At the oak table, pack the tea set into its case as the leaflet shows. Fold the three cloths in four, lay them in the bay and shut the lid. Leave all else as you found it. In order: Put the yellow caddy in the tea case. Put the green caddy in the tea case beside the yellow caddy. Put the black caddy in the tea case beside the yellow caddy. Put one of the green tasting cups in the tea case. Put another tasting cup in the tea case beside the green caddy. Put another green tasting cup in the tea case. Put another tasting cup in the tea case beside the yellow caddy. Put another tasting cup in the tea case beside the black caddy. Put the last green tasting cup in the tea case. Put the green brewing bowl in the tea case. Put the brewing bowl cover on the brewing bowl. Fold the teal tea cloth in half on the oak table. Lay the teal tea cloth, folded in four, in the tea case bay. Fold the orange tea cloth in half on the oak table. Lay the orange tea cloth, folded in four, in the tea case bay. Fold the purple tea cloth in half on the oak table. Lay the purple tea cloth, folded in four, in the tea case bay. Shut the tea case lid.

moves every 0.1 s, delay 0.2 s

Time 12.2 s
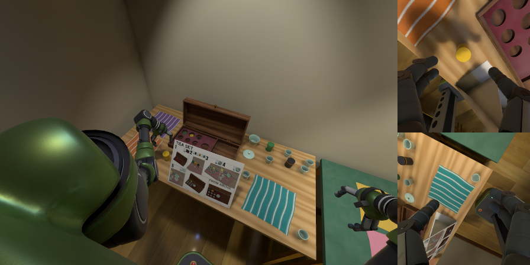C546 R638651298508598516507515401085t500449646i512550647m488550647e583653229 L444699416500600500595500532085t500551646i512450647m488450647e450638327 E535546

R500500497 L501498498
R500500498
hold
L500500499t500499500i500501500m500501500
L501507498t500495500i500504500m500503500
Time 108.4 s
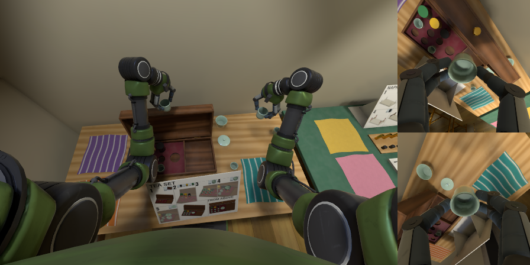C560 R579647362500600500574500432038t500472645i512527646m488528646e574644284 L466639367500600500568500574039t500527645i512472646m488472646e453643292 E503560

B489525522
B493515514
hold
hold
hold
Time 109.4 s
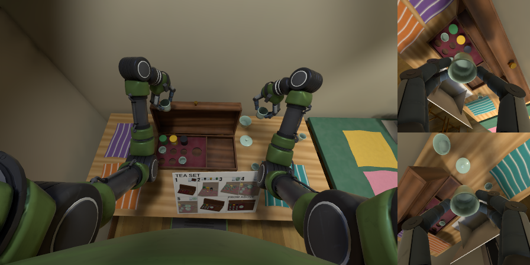C560 R578647362500600500574500432038t500472645i512527646m488528646e571644284 L465639367500600500568500574039t500527645i512472646m488472646e450643292 E503560

L496534481500510500500
L494543476500513500500
R500499499 L492550472500514500500
L492552471500514500500
L492552470500514500500
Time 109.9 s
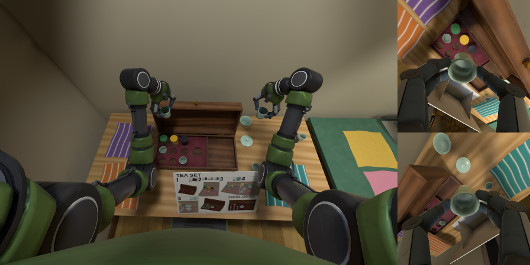C560 R578647363500600500574500432038t500472645i512527646m488528646e572644284 L464649362500600500575500567039t500527645i512472646m488472646e450647283 E503560

L492552471500514500500
L494552471500512500500
L497553471500509500500
L500552471500505500500t500493499i500507498
L503552470
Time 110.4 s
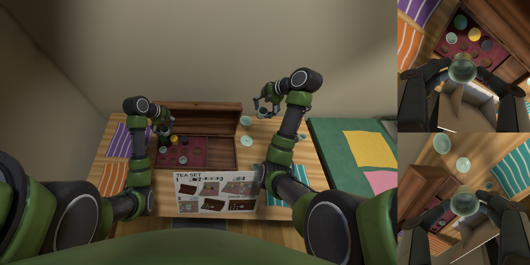C560 R578647363500600500574500432038t500472645i512527646m488528646e573644285 L461673350500600500587500549039t500527645i512472646m488472646e449653263 E503560

L504552470
L504552471
L503553473
L502553477
L501548483
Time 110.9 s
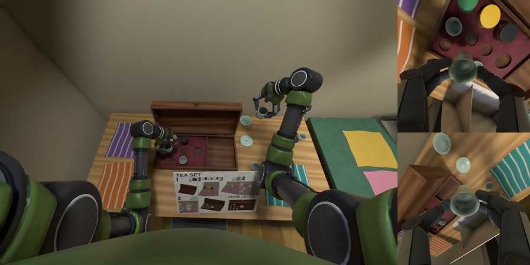C560 R578647363500600500574500432038t500472645i512527646m488528646e572644285 L462696338500600500589500545039t500528645i512473646m488472646e450655245 E503560

L501541490
L500530496
L500520499
L500510500
L500504499
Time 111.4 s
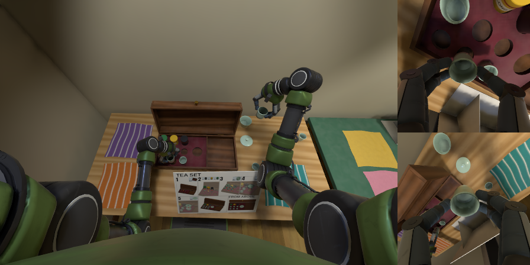C560 R578647363500600500574500432038t500472645i512527646m488528646e572644285 L463717331500600500589500545039t500528645i512473646m488472646e450654237 E503560

hold
hold
hold
hold
hold
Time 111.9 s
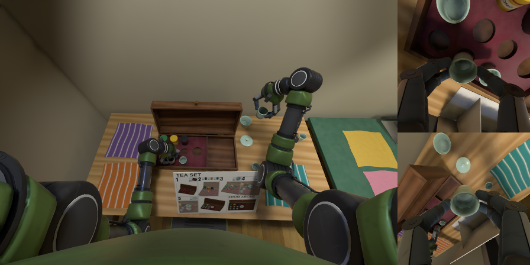C560 R578647363500600500574500432038t500472645i512527646m488528646e572644285 L463720331500600500589500546039t500528645i512473646m488472646e450654237 E503560

L500499500
L501499501
hold
L500500500
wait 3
L500501499
Ri500494499m500492498 L501504499
L501508499
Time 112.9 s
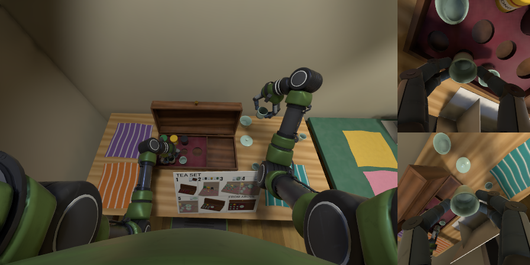C560 R578647363500600500574500432038t500472645i512527646m488528646e572644285 L463720332500600500589500546039t500528645i512473646m488472646e450654238 E503560

L502510499
L501512499
L501512499
L500511499
L500508499
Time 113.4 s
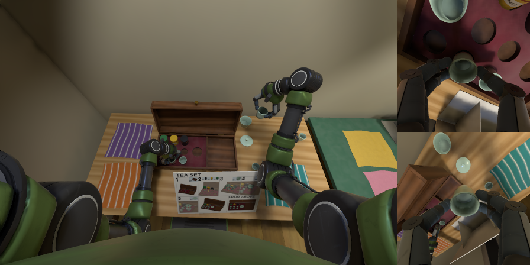C560 R578647363500600500574500432038t500472645i512527646m488528646e572644285 L464724332500600500589500546039t500528645i512473646m488472646e450654238 E503560

L500506499
L500504499
hold
hold
hold
